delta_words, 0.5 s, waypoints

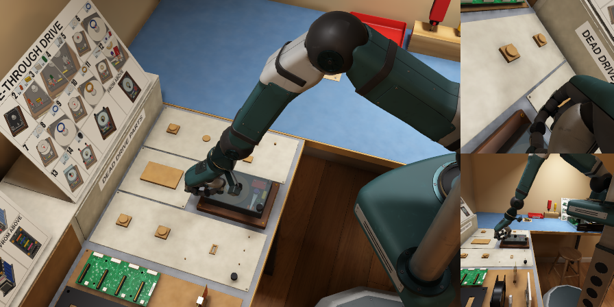R -55 1103 738, 20 98 7, -97 19 15, 2, tips 14 34 106, 19 58 107, 7 45 63. Base. Camera 1145, 0 79 62, 100 0 0

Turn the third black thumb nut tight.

R right 1 near 1 tipnear 6 cw 13 tipleft 1 close 2t508519487i503484491m500500500 B500500500
